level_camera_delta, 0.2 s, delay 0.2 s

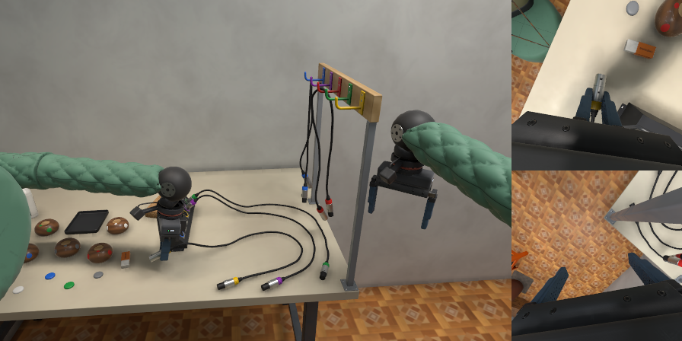R 330 441 679, 0 100 0, -82 0 57, 110. L -258 591 735, -22 97 -9, -33 1 94, 17. Camera 644, -1 43 90, 100 1 0

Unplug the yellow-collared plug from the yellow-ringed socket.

R500500500500500500500 L472533486499496506511
